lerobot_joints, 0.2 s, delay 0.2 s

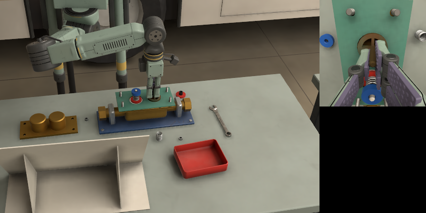R joints 19 106 -70 110 -67 102 -3, 549 272 121, 0 0 -100, 98 18 0, 7. Torso joints 604. Base. Camera 1814 242 1130, -76 3 -65, 2 100 3
{"j1.pos": 18.7, "j2.pos": 106.5, "j3.pos": -69.7, "j4.pos": 110.4, "j5.pos": -67.0, "j6.pos": 102.3, "j7.pos": -3.1, "grip.pos": 5, "t1.pos": 604.3, "forward.pos": 0.0, "left.pos": 0.0, "turn_left.pos": 0.0}

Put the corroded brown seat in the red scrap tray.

{"j1.pos": 15.5, "j2.pos": 108.8, "j3.pos": -69.4, "j4.pos": 102.3, "j5.pos": -66.5, "j6.pos": 105.0, "j7.pos": -6.9, "grip.pos": 0, "t1.pos": 604.3, "forward.pos": -0.1, "left.pos": -0.2, "turn_left.pos": 0.0}
